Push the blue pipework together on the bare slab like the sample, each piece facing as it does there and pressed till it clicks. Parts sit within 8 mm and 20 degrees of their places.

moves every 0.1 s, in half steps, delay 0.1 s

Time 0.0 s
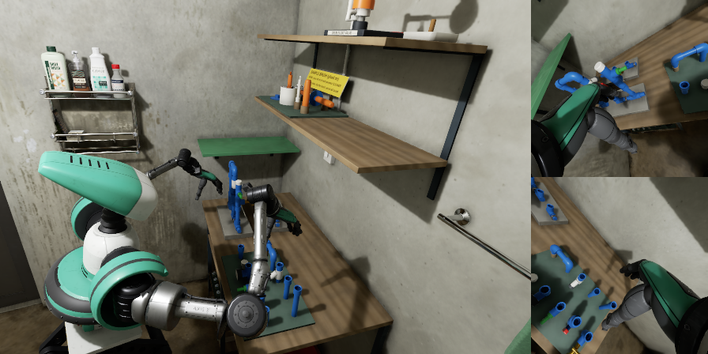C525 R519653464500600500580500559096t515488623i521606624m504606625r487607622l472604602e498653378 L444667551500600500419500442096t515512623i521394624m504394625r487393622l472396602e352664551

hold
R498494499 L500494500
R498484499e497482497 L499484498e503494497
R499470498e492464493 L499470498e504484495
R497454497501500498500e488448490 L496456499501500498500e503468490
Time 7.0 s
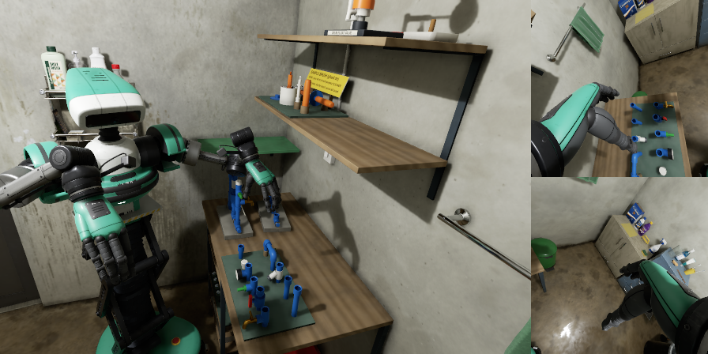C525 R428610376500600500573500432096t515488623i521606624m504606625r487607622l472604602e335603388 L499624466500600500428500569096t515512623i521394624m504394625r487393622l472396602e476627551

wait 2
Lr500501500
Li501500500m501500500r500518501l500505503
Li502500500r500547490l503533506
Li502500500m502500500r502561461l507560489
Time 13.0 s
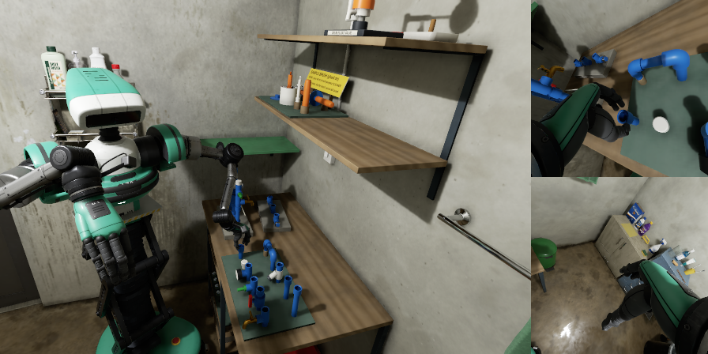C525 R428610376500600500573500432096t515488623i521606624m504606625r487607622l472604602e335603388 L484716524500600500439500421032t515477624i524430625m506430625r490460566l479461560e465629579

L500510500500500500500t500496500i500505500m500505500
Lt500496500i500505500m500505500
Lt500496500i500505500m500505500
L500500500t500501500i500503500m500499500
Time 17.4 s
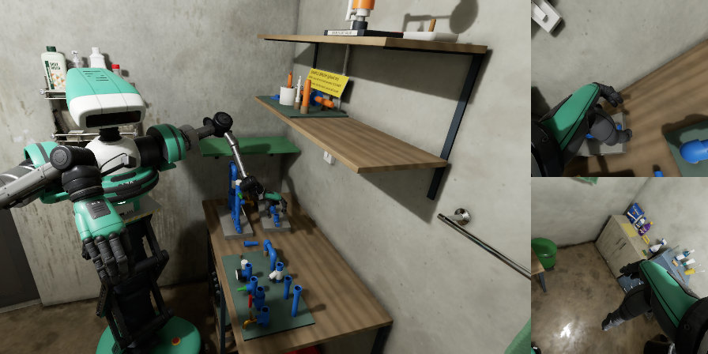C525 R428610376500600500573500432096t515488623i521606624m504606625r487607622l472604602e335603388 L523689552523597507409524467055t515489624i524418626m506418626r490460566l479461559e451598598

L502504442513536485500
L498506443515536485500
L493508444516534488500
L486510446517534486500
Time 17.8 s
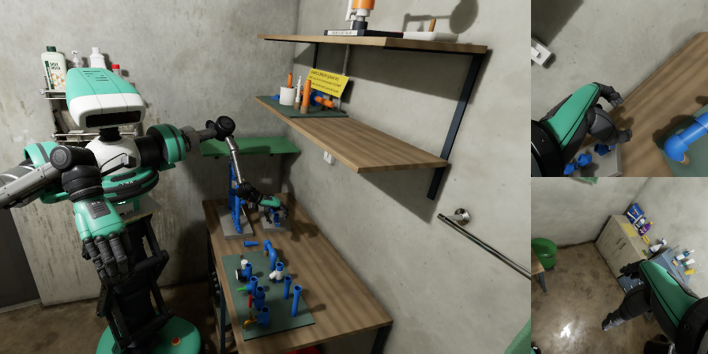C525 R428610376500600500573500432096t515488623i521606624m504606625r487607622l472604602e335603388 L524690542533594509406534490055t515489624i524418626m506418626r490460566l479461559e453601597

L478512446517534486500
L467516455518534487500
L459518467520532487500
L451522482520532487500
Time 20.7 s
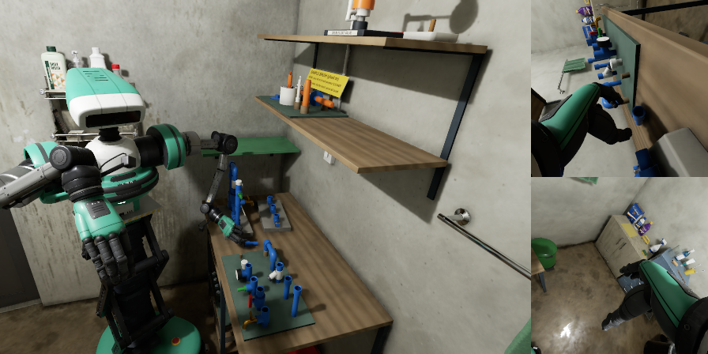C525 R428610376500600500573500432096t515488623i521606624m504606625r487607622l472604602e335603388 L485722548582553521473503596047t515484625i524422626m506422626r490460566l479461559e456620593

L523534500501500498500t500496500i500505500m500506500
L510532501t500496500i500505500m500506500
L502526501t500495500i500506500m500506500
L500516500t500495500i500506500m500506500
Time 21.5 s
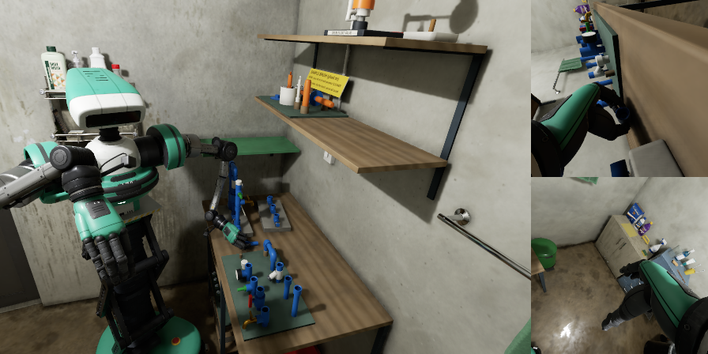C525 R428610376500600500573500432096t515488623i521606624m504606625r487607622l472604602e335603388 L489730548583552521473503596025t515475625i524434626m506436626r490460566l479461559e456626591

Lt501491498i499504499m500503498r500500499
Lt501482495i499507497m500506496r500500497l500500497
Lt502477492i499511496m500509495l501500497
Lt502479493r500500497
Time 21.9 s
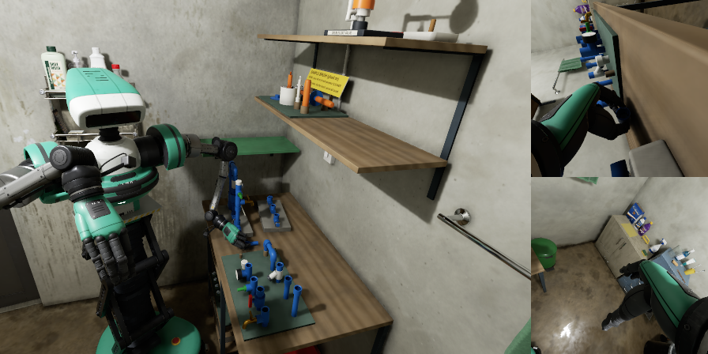C525 R428610376500600500573500432096t515488623i521606624m504606625r487607622l472604602e335603388 L489731548583552521473503596022t515473625i524435626m506437625r490460564l478461558e457626591

Lt502479493i498512496m499510496r500500497l501499498
Lt502479494i498512497l501500498
Lr500500497l500500498
L494490498
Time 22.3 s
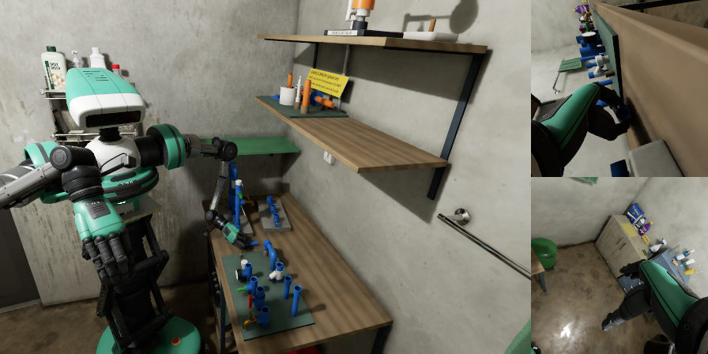C525 R428610376500600500573500432096t515488623i521606624m504606625r487607622l472604602e335603388 L489730548583552521473503596021t515473624i524436625m506438625r490460561l479460555e457626591

L488476497r500499497l500500498
L485462496494496500500
L487458496486490498500r500499498l500499498
L493454496476484497500
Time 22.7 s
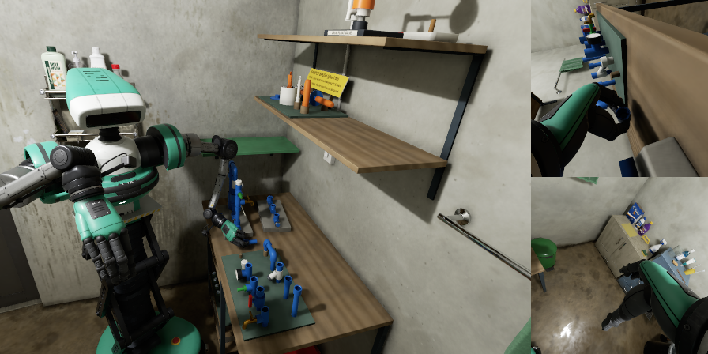C525 R428610376500600500573500432096t515488623i521606624m504606625r487607622l472604602e335603388 L487726547582553521472504596021t515473624i524436626m506438625r490459558l479460553e457623592

L502450494470482496500
L512442489466480496500m500509497r499499499l500499499
L518436482465478498500
L523434478466478501500
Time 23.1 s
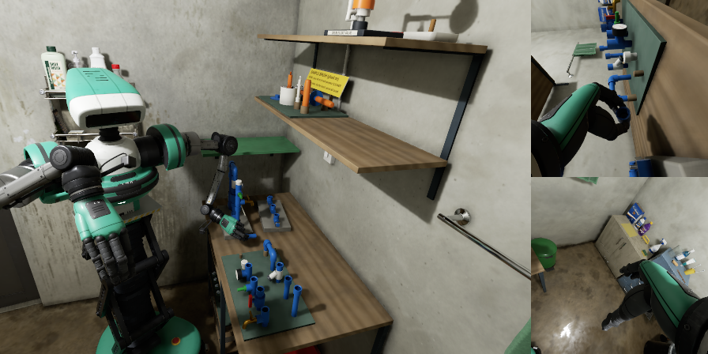C525 R428610376500600500573500432096t515488623i521606624m504606625r487607622l472604602e335603388 L487717546581555521461523589021t515473624i524436626m506438625r490459557l478459551e456619593

L528432477466478503500i498512496r500499499
L530434475466478503500
L530436475466478503500
L529442479467476505500
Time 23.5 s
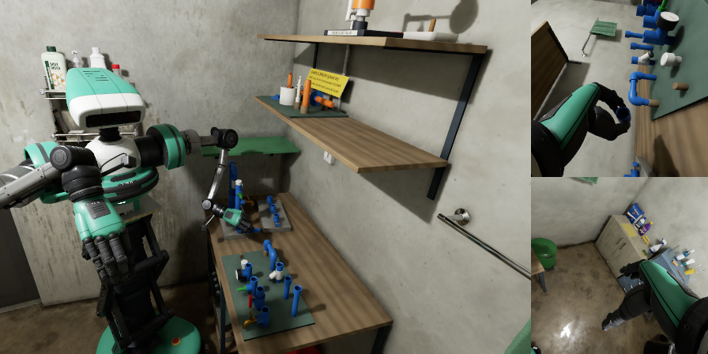C525 R428610376500600500573500432096t515488623i521606624m504606625r487607622l472604602e335603388 L492703541577561519448542574021t515473624i524436626m506438625r490458556l478458551e457611594

L525446484467476505500
L521454492468476503500
L520458497468474503500
L518464501470474504500
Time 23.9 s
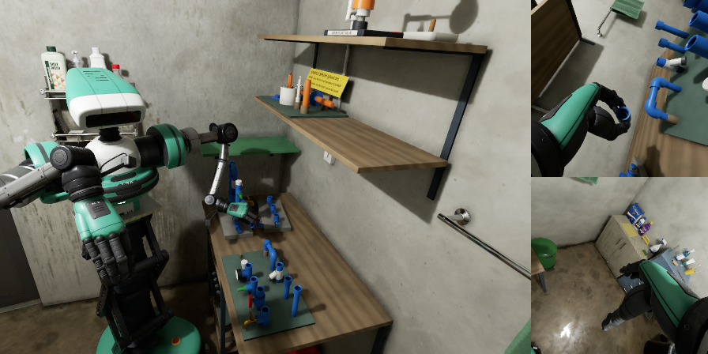C525 R428610376500600500573500432096t515488623i521606624m504606625r487607622l472604602e335603388 L497693538572568517436555553021t515473624i524436626m506438625r490457556l478458551e456606595

L520466504470474504500t503478493
L523468507472472504500e491488508
L524470509471472506500e489486509
L524472509471472506500
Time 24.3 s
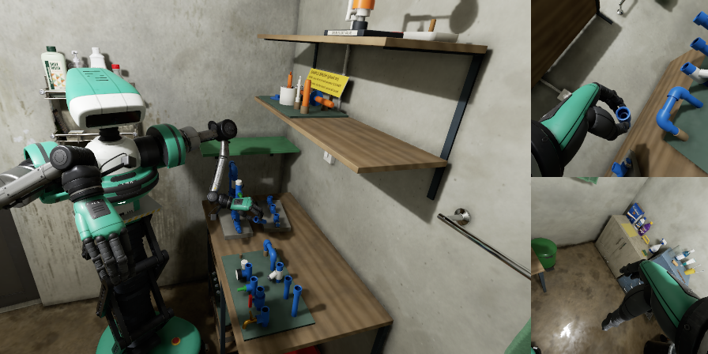C525 R428610376500600500573500432096t515488623i521606624m504606625r487607622l472604602e335603388 L501686538566573514426561528021t515473624i524436626m506438625r490457556l478458551e455603596

L526476512471472506500
L527474514473472507500
L529476517475470507500
L529474517475470507500
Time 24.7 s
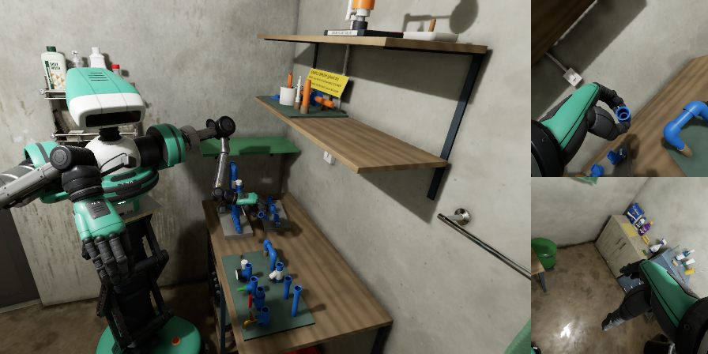C525 R428610376500600500573500432096t515488623i521606624m504606625r487607622l472604602e335603388 L506681541560579512420560500021t515473624i524436626m506438625r490457556l478458551e453600597

L526476518475470507500
L526474524475470507500
L523476529475468507500
L522474538477468508500
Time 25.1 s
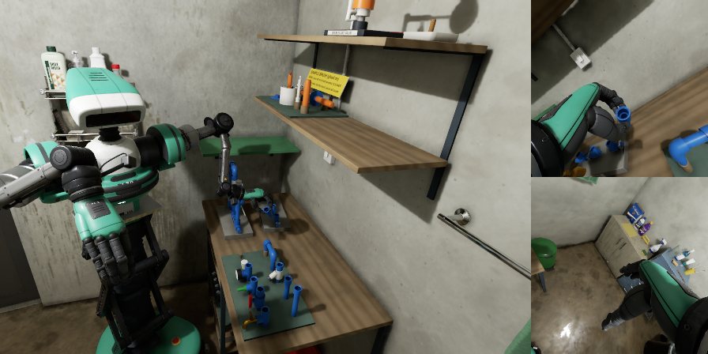C525 R428610376500600500573500432096t515488623i521606624m504606625r487607622l472604602e335603388 L511677544553584509420554473021t515473624i524436626m506438625r490457556l478458551e451597598

L518474545476468510500
L515472554478468510500
L514474560478468510500
L512476566481468509500
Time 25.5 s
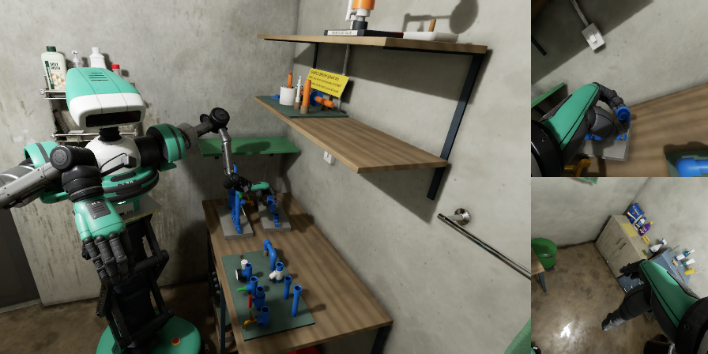C525 R428610376500600500573500432096t515488623i521606624m504606625r487607622l472604602e335603388 L515672553546589506426542448021t515473624i524436626m506438625r490457556l478458551e445592601

L511478570481468509500
L510482574481466507500
L509486576482464505500
L507494575484464504500
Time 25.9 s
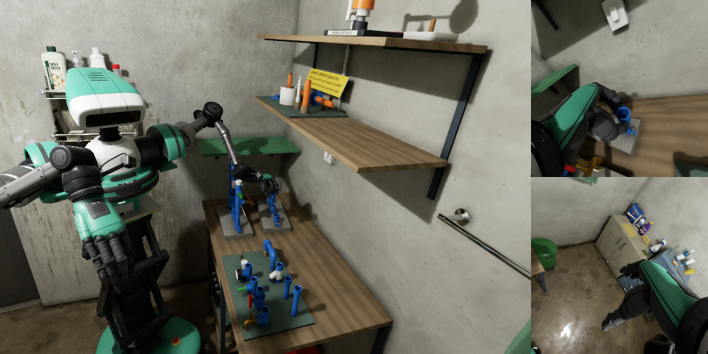C525 R428610376500600500573500432096t515488623i521606624m504606625r487607622l472604602e335603388 L517668567540592503438529427021t515473624i524436626m506438625r490457556l478458551e438586604

L506500574485464502500
L505512576485464500500t504478494
L504522580486464498500
L501534584486464498500
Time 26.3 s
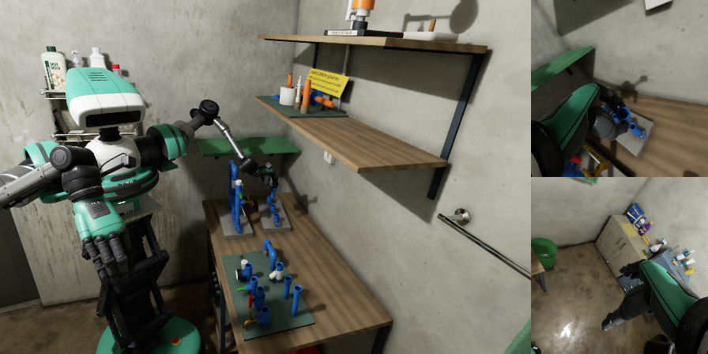C525 R428610376500600500573500432096t515488623i521606624m504606625r487607622l472604602e335603388 L518669584538593502461518410021t516473625i524436626m506438625r490457556l478458551e433585605

L498544585486464498500
L496554586487464496500
L495562588489464495500
L493564588489466495500
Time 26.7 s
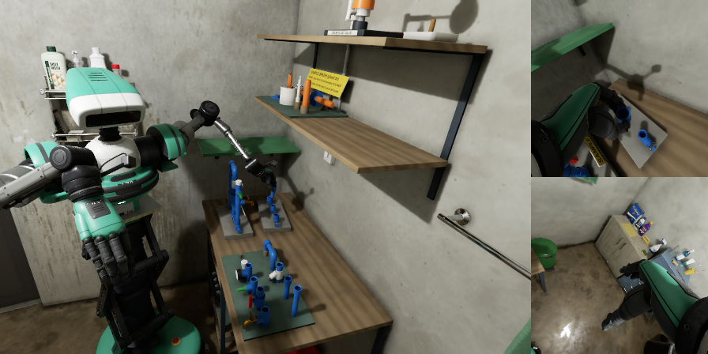C525 R428610376500600500573500432096t515488623i521606624m504606625r487607622l472604602e335603388 L518677599539592502482510402021t516473625i524436626m506438625r490457556l478458551e434587606

L491564581489470495500
L492554571491474495500
L494544557493480494500
L495530538495486496500
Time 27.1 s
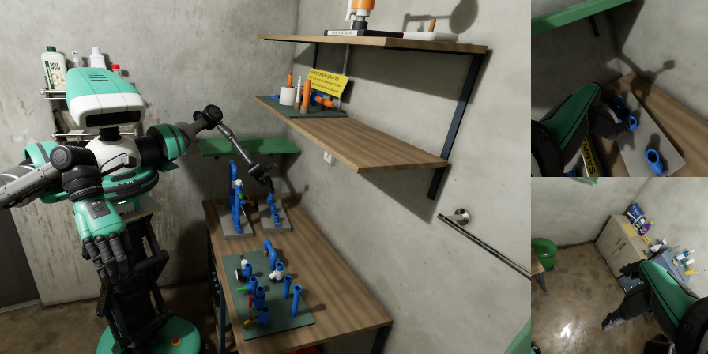C525 R428610376500600500573500432096t515488623i521606624m504606625r487607622l472604602e335603388 L517690615542591504504503400021t516473625i524436626m506438625r490457556l478458551e437591606

hold
L499502504
hold
Lt502478493i497513496m500508497
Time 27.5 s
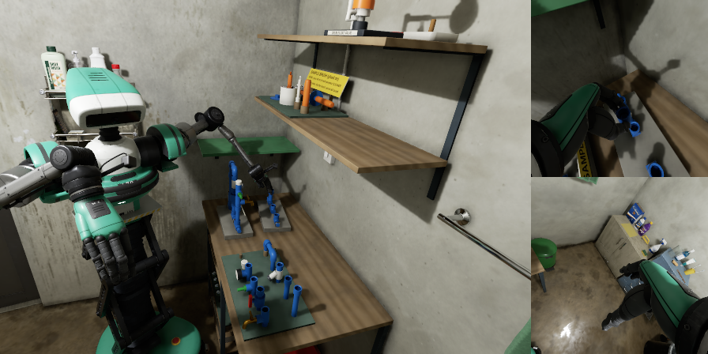C525 R428610376500600500573500432096t515488623i521606624m504606625r487607622l472604602e335603388 L516694620543590504510500401021t516473625i524436626m506438625r490457556l478458551e438593605

L501500498
L509508496502500499500
L519514493503500497500
L521522492503500497500
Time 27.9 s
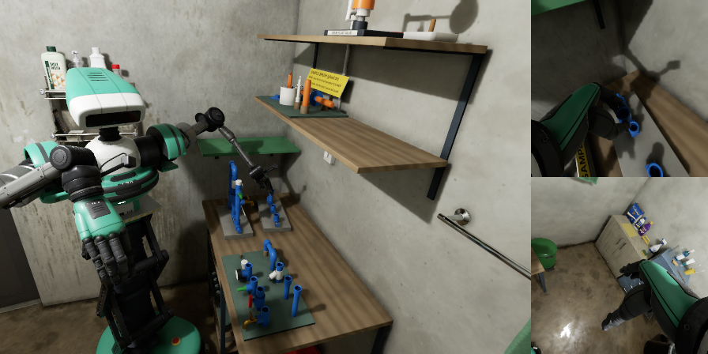C525 R428610376500600500573500432096t515488623i521606624m504606625r487607622l472604602e335603388 L517695620543590505510501401021t516473625i523436626m506438625r490457556l478458551e439593605

L518524495503500497500
L511522497
L504516499t501478494
hold
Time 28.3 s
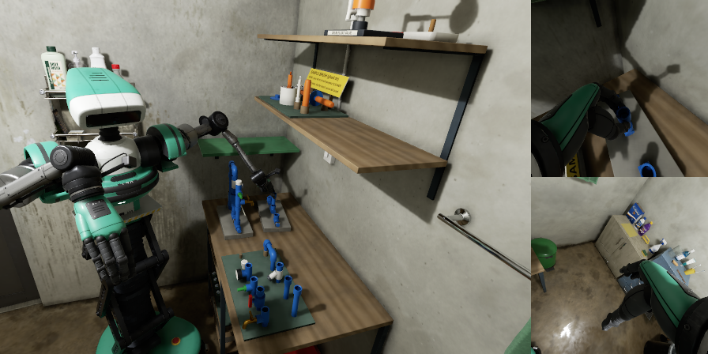C525 R428610376500600500573500432096t515488623i521606624m504606625r487607622l472604602e335603388 L521699619545589507510502401021t516473625i523436626m506438625r490457556l478458551e444597603

hold
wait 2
L500500500
L500504500
L500508500
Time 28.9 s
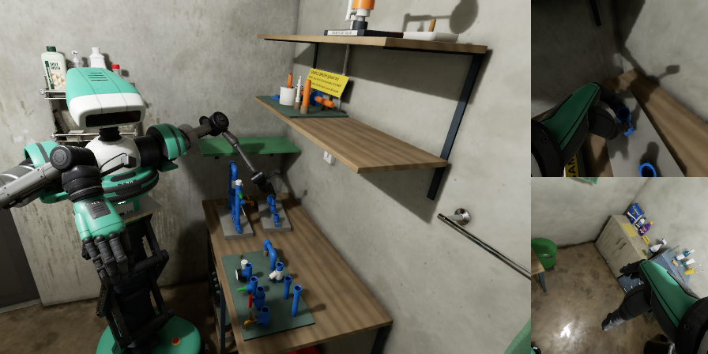C525 R428610376500600500573500432096t515488623i521606624m504606625r487607622l472604602e335603388 L521700619545589507510502401021t516473625i523436626m506438626r490457556l478458551e444598603

L500510500
L500512500
L500512500
L501512498
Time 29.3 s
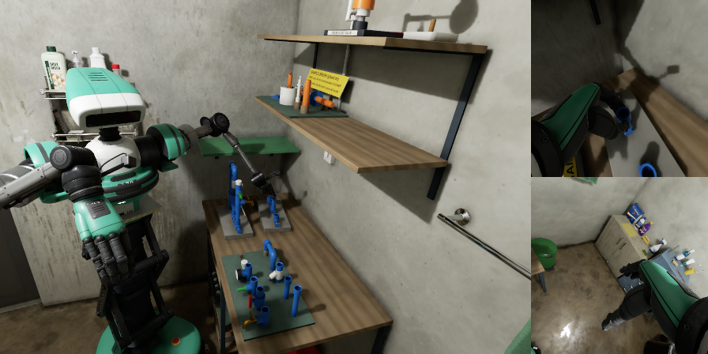C525 R428610376500600500573500432096t515488623i521606624m504606625r487607622l472604602e335603388 L521702619545589507510503401021t516473625i523436626m506438626r490457556l478458551e445599602

L501512498
L501510498
L501506498
hold
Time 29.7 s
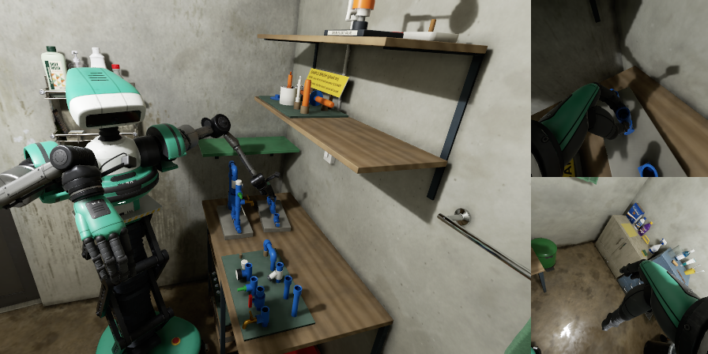C525 R428610376500600500573500432096t515488623i521606624m504606625r487607622l472604602e335603388 L521704619545589507510502401021t515473625i523436626m506438626r490457556l478458551e447600602

hold
L500502500
L500504500
hold
hold
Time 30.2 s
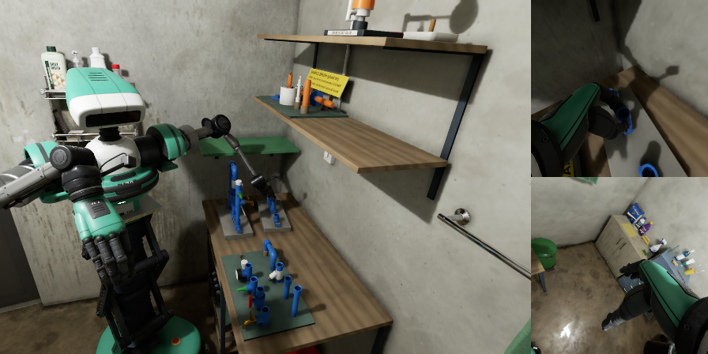C525 R428610376500600500573500432096t515488623i521606624m504606625r487607622l472604602e335603388 L521705619545589507510502401021t515473625i523436626m506438626r490457556l478458551e447600601

hold
L499502498t501483495i499509497m500507497
Lt500494499i500503499m500502499
L500502500t500501500i500499500m500499500
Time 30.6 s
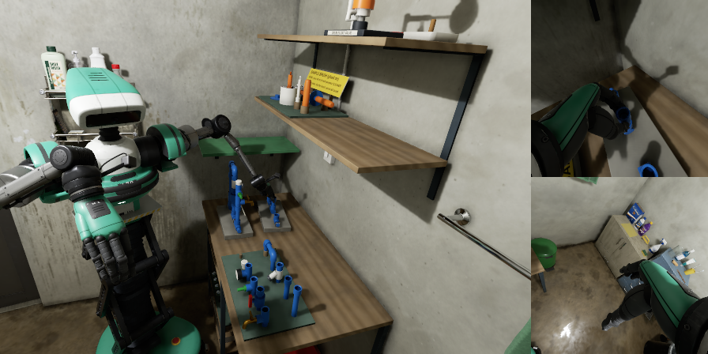C525 R428610376500600500573500432096t515488623i521606624m504606625r487607622l472604602e335603388 L521705619545589507510502401021t515473625i523436626m507438626r490457556l478458551e447600601

Lm500499500
Lt500502500i499498500m500499500
Lt500502500i499498500m500498500
Lt500505500i500495500m500493500r500501501l500501501
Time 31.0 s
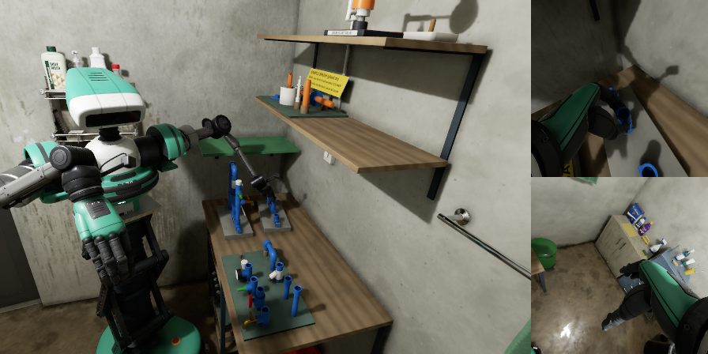C525 R428610376500600500573500432096t515488623i521606624m504606625r487607622l472604602e335603388 L521706619545589507510502401026t515476625i523433626m507435626r490457556l478458551e447601601

Lt500508500i501491500m500488500r500503503
Lt500509499i501489499m500487499r500502506l501502505
Ll501501504
Li500496500r500500503
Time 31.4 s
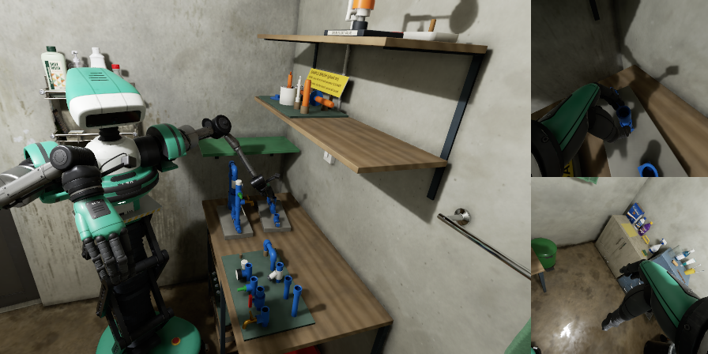C525 R428610376500600500573500432096t515488623i521606624m504606625r487607622l472604602e335603388 L521706619545589507510502401044t515483625i524425626m507424626r490460559l478460553e447601601

Lm500499500r500500502l500500502
L500492500t500499500i500501500m500501500r500500502
L500478500r500500502l500500502
L498460493500502500500r500500502e475482514
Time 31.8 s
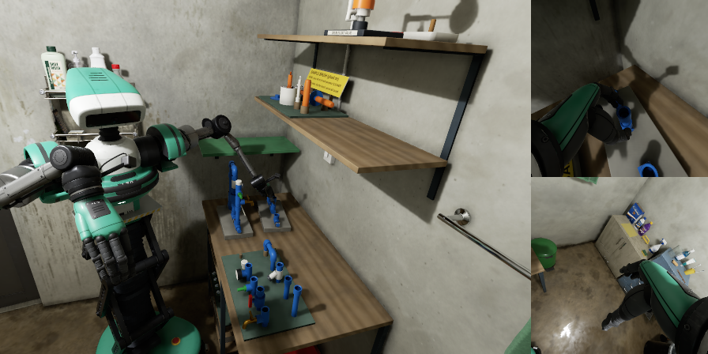C525 R428610376500600500573500432096t515488623i521606624m504606625r487607622l472604602e335603388 L521705619545589507510502401050t515486624i524421625m507420625r490460563l478461557e447600601

L498446477501508502500r500500502l501500502e468476516
L497442453505512506500e473480513
L495456424508518509500
L494472398507520510500
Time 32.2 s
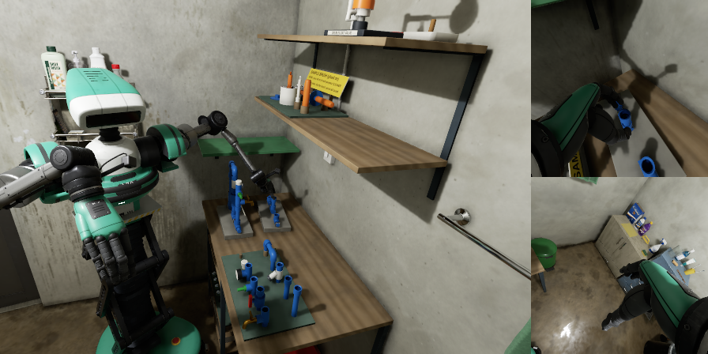C525 R428610376500600500573500432096t515488623i521606624m504606625r487607622l472604602e335603388 L520696614544590506506504400048t515485624i524422625m507421625r490460565l479461559e442596604

L493488388509522511500
L493494386507522510500
L491500387507522510500
L491502387507522510500
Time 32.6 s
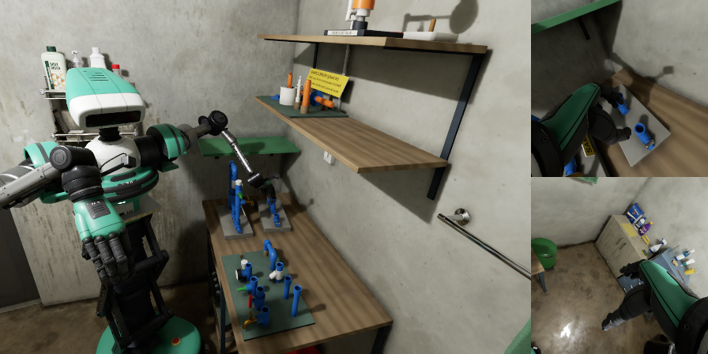C525 R428610376500600500573500432096t515488623i521606624m504606625r487607622l472604602e335603388 L519692590537593505488510401048t515485624i524422625m507421625r490460566l479461559e446598602

L491504387507522510500
L493504388505522510500
L493504388505522510500
L493506388505524510500
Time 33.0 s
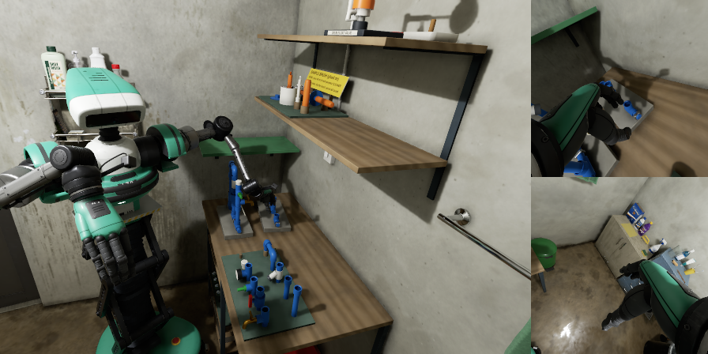C525 R428610376500600500573500432096t515488623i521606624m504606625r487607622l472604602e335603388 L517692571532595505475513404048t515485624i524422625m507421625r490460566l479461559e451603598

L491506387505524510500
L490506389504522509500
L492506390504522509500
L492506390504524509500
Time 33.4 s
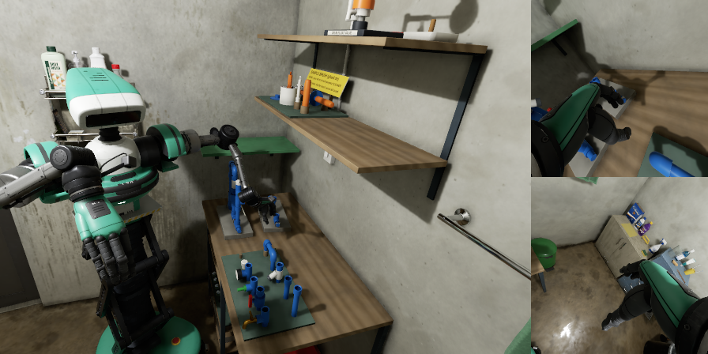C525 R428610376500600500573500432096t515488623i521606624m504606625r487607622l472604602e335603388 L515693548526597504459515410048t515485624i524422625m507421625r490460566l479461559e460611591

L491506387504524509500
L491506387504522509500
L491506387504522509500e535536431
L493504388504524509500
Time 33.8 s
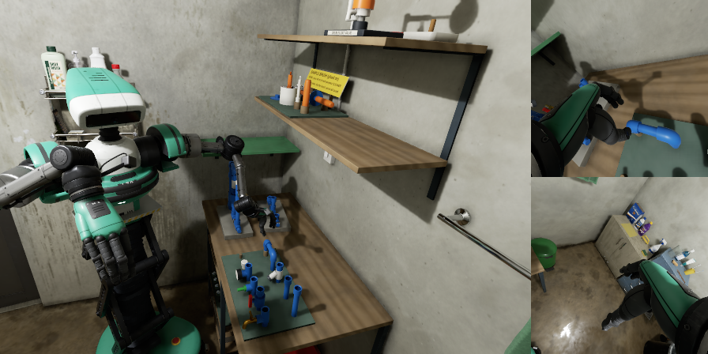C525 R428610376500600500573500432096t515488623i521606624m504606625r487607622l472604602e335603388 L513695526520598503444514418048t515485624i524422625m507421625r490460566l479461559e467620579

L493504388502524509500
L490504389502524509500
L490504389502524509500
L490504389502524509500
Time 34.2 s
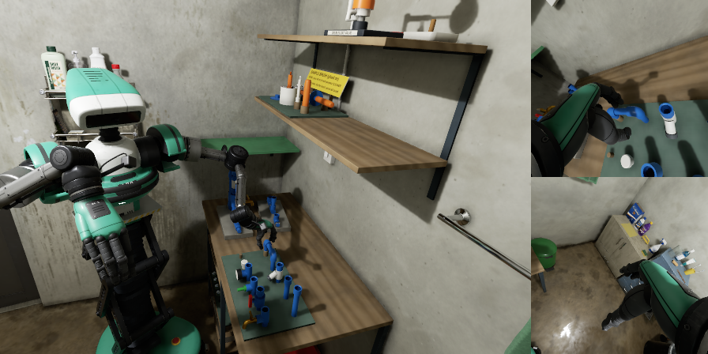C525 R428610376500600500573500432096t515488623i521606624m504606625r487607622l472604602e335603388 L511696503514599502431511429048t515485624i524422625m507421625r490460566l479461559e473627564

L491504387499524510500e511514420
L490504389499524510500
L492504390500524508500
L491506393500522508500
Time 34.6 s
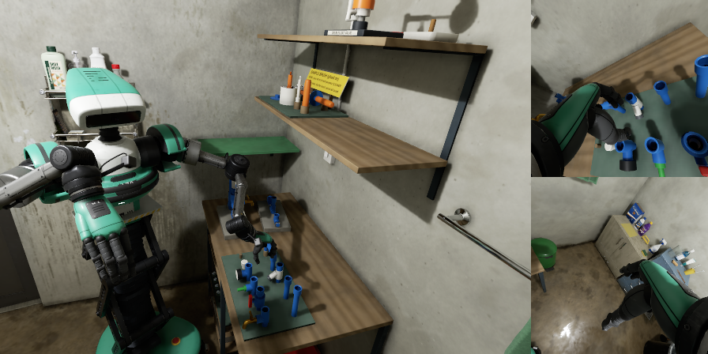C525 R428610376500600500573500432096t515488623i521606624m504606625r487607622l472604602e335603388 L509696480507600501419506442048t515485624i524422625m507421625r490460566l479461559e475630547

L492504400498520508500
L493504415498518506500
L494504434499516504500
L496504455499510504500
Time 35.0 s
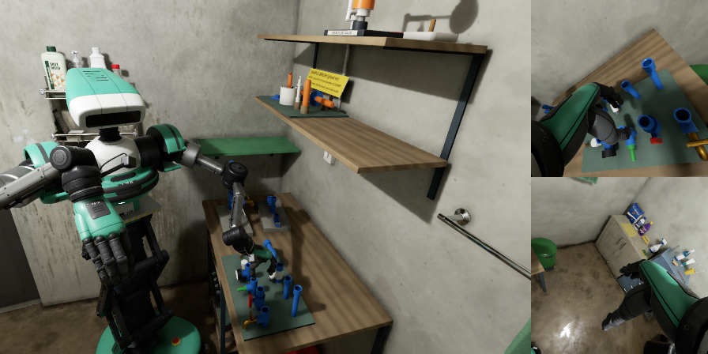C525 R428610376500600500573500432096t515488623i521606624m504606625r487607622l472604602e335603388 L507698460501600501411502454048t515485624i524422625m507421625r490460566l479461559e474633532

L498502479
hold
hold
hold
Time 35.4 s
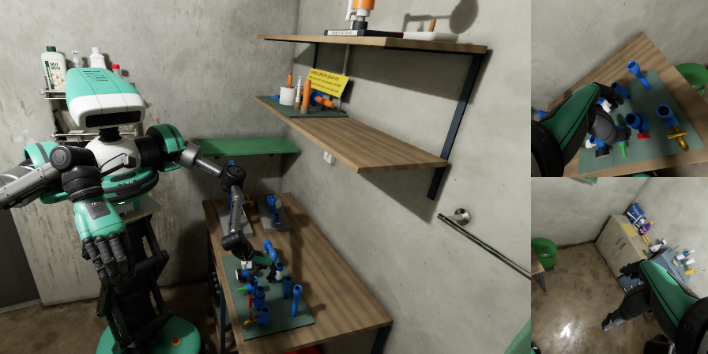C525 R428610376500600500573500432096t515488623i521606624m504606625r487607622l472604602e335603388 L507698454500600500409500458048t515485624i524422625m507421625r490460566l479461559e473634527

hold
L501516496t500495500i500505500m500504500e498500491
L500534494
L500544494i500504500m500504500
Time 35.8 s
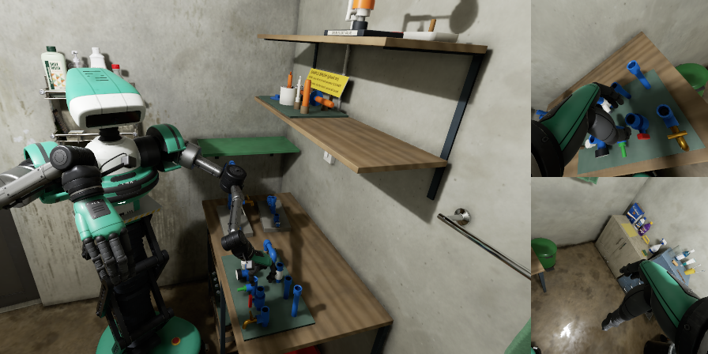C525 R428610376500600500573500432096t515488623i521606624m504606625r487607622l472604602e335603388 L507699454500600500409500458046t515484624i524423625m507422625r490460566l479461559e473634527

L498542499t500496500i500504500m500504500
L500532500i500504500m500504500
L499524502t500496500i500504500m500504500
L500512500t500496500i500504500m500504500
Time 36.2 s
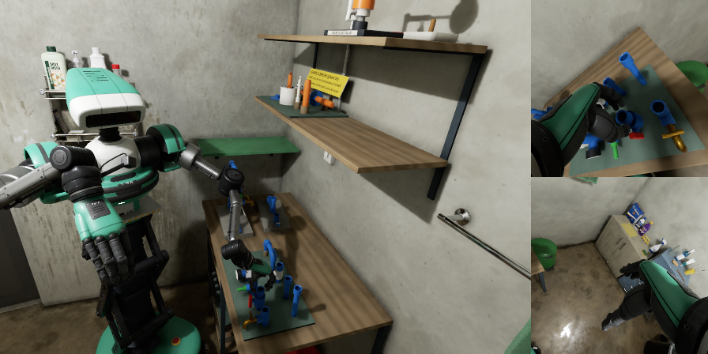C525 R428610376500600500573500432096t515488623i521606624m504606625r487607622l472604602e335603388 L507707453500600500409500458035t515479624i524429625m507428625r490460566l479461559e471637524

Lt500496500i500504500m500504500
Lt500496500i500504500m500504500
Lt500496500i500504500m500504500
Lt500501500i500504500m500504500
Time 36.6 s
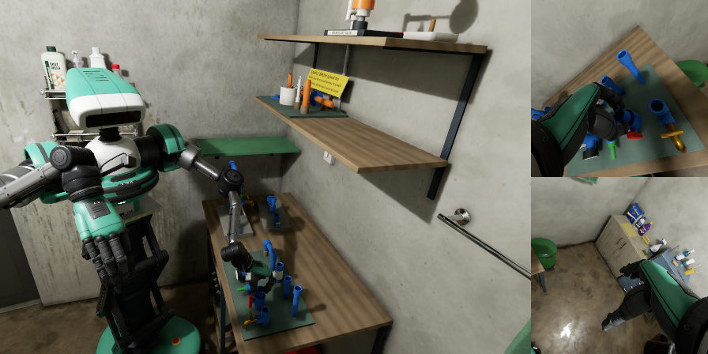C525 R428610376500600500573500432096t515488623i521606624m504606625r487607622l472604602e335603388 L507709453500600500409500458026t515474624i524434625m507433625r490460566l479461559e471637524

Li500502500m500499500
Lt501491498i499502499m499502499
Lt502482496i499504499m499506498r500500497l500500498
Lt502478494i499508498m499509497
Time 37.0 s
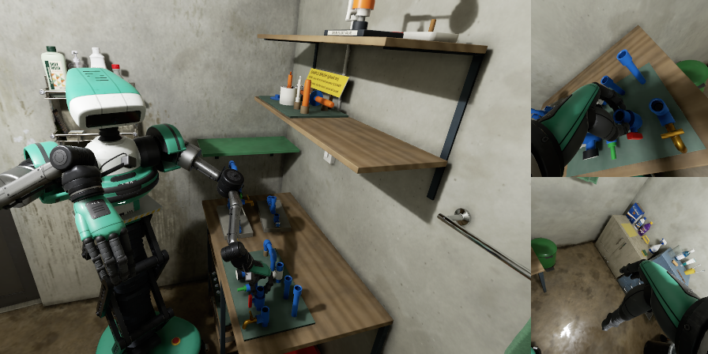C525 R428610376500600500573500432096t515488623i521606624m504606625r487607622l472604602e335603388 L507709453500600500409500458024t515475624i524436625m506434625r490460566l479461559e471637524

Lt501481494i499509497m500510496r500500497l501500497
Lt501481494i499511496m500511496r500500497
L500490500l501499498
L500472500i498510497r500500497l500500498
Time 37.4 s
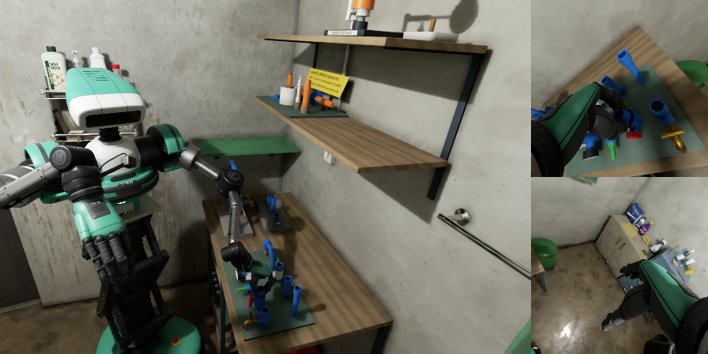C525 R428610376500600500573500432096t515488623i521606624m504606625r487607622l472604602e335603388 L507709453500600500409500458021t515472624i524436625m506434625r490460562l479461556e471637524

L503446503500498500500
L505424510500492500500r500499497l500500498
L515412527500484500500e520462525
L527414551500478500500
